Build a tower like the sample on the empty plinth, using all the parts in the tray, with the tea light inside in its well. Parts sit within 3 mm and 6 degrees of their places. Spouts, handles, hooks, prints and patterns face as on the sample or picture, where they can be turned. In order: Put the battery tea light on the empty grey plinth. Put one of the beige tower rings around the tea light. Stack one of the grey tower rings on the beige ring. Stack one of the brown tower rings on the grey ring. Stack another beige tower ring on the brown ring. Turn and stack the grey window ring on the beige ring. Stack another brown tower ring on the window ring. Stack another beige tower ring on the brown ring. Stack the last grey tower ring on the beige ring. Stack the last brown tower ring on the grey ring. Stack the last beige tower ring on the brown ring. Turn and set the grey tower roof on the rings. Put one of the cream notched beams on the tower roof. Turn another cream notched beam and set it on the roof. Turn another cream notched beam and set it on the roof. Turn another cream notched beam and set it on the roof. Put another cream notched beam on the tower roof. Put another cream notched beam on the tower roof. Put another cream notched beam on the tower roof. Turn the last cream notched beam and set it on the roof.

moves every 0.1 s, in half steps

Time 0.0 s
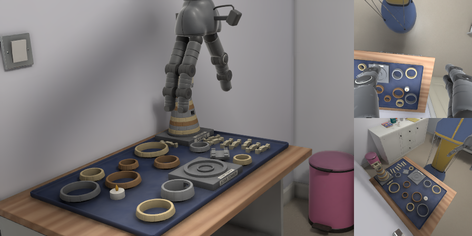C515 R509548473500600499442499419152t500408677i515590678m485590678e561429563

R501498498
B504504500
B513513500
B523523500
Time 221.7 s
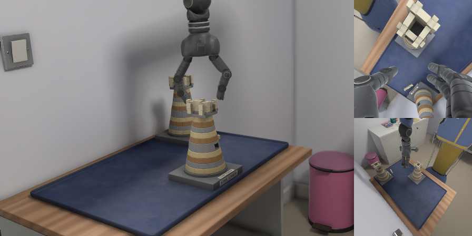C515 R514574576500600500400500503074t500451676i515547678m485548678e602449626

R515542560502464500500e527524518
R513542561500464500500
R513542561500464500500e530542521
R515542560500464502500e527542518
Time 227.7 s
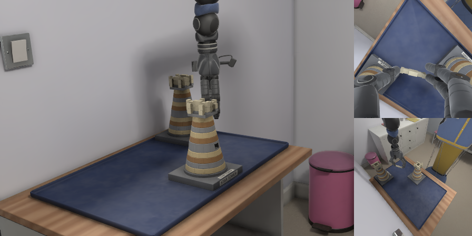C515 R520589596500600500502500400062t500457677i515539678m485543679e612457632

R494458458500464500500
R496456458500464498500
R496456458500466500500e486470487
R493456456500464500500e486466485
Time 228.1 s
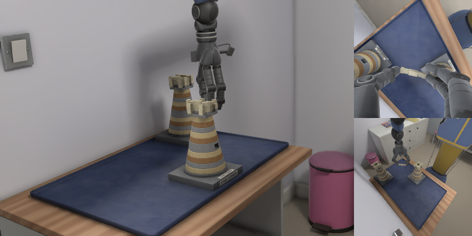C515 R519580587499600500529500404062t500457677i515539678m485543679e610450629

R495456456500464500500e486470485
R493456456500464500500e488472486
R493458456500464498500e486472487
R493456456500464498500e488470486
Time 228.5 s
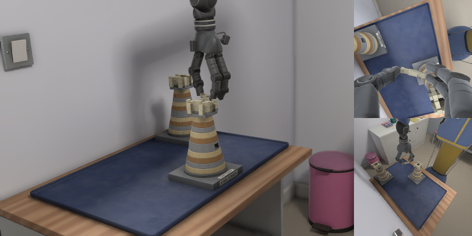C515 R518572579500600500552500414062t500457677i515539678m485543679e606442625

R495456456500464500500e490472486
R495458456500464500500e488474484
R495462454500464498500e486474485
R494470450498466499500e481478482
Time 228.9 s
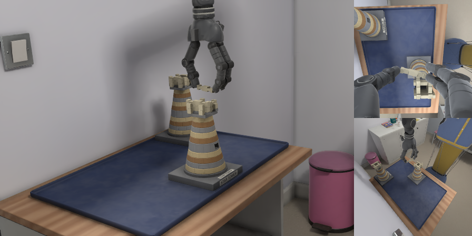C515 R517563569500600500576500435062t500457677i515539678m485543679e603435621

R493482446500468500500
R493492446500472500500
R494500450498476500500
R494506460498484500500
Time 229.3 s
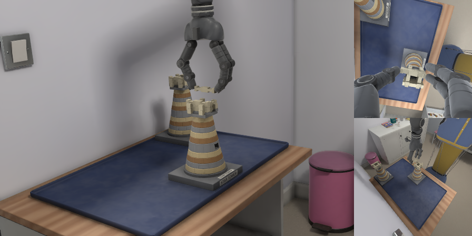C515 R516562558500600500587500452062t500457677i515539678m485543679e597432617

R497508470500490500500
R497506480500494500500
R500502490
hold
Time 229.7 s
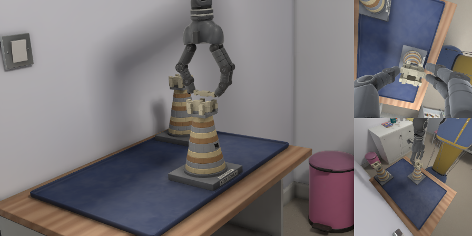C515 R515563555500600500589500455062t500457677i515539678m485543679e594433616

hold
hold
hold
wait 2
R501506496502500500500
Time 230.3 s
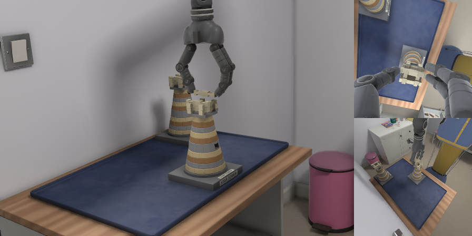C515 R515564555500600500589500455062t500457677i515539678m485543679e594433616

R501514494501498498500
R499514494501498498500
R499510496
R501508498
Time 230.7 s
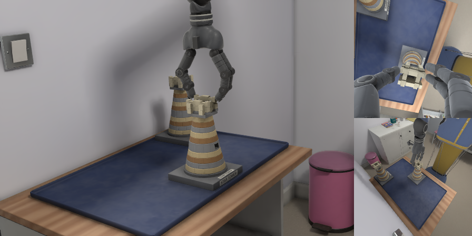C515 R515567554501600500590499455062t500457677i515539678m485543679e591435615

R501506498
hold
R499500496
hold
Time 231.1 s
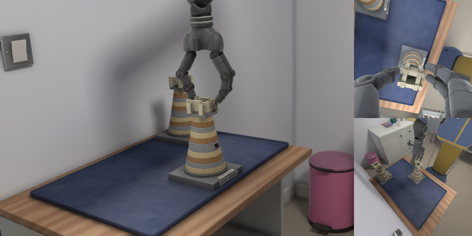C515 R515568554501600500590499455062t500457677i515539678m485543679e591436616

hold
R501496498m500498500
Rt500501500m500499500
Rt500499500i500501500m500501500
Rt500498500i500503500m500502500
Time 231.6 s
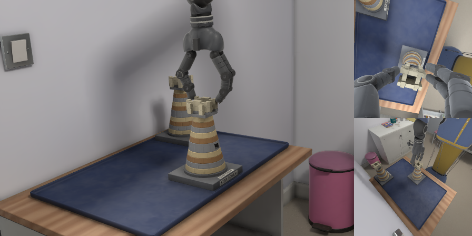C515 R515568554501600500590499455063t500456677i515540678m485544679e591436616

Rt500496500i500504500m500504500
Rt500495500i500505500m500505500
Ri500505500m500502500
R501496498t500497500i500505500m500502500
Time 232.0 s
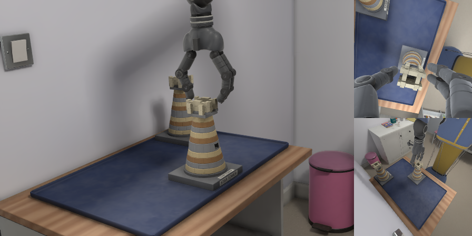C515 R515568554501600500590499455073t500451677i515545678m485548679e591436616

R504488499t500490499i500512500m500509499e509492502
R511478503t500482499i500519500m500518499e517486502
R523470509t500484500i500517500m500516500
R535462516t500491500i500510500
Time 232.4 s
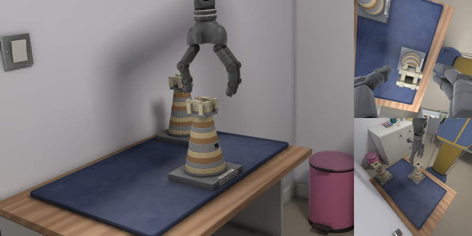C515 R519563556501600501590500455107t500434677i515564678m485564678e595433616

R550452527m500503500
R561446532
R569444537500500500500e598476521
R571448538e602480520
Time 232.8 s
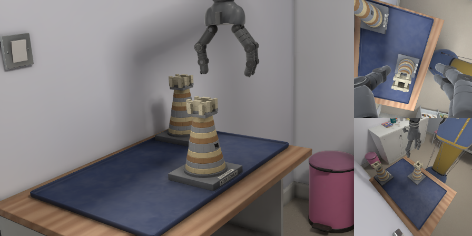C515 R532551565500600500589500455110t500433677i515565678m485565678e614427621

R563456532500500500500e591490519
R552464526e573494513
R538474520
R523480511
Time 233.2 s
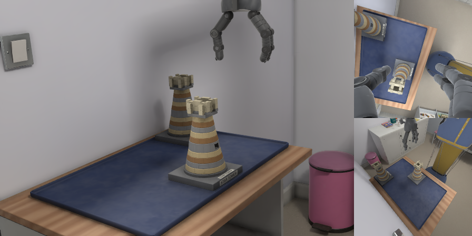C515 R543545571499600500590501456110t500433677i515565678m485565678e631425624

R511488503
hold
hold
hold
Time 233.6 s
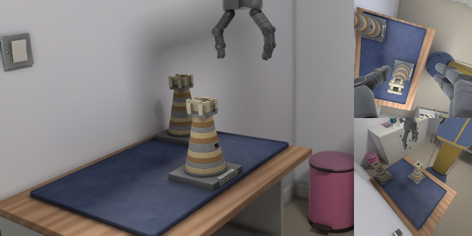C515 R544544572500600500590500455110t500433677i515565678m485565678e633425624

hold
hold
hold
hold
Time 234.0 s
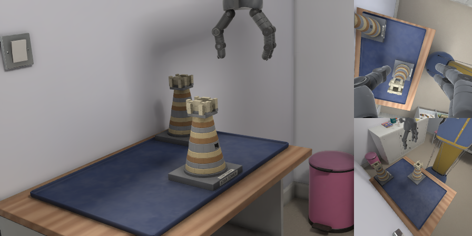C515 R544544572500600500590500455110t500433677i515565678m485565678e633425624

hold
hold
hold
hold
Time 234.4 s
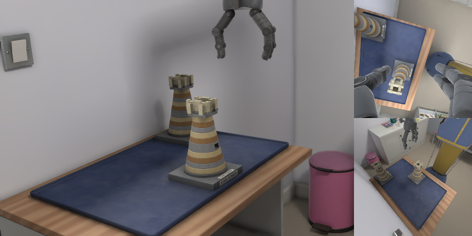C515 R544544572500600500590500455110t500433677i515565678m485565678e633425624

done
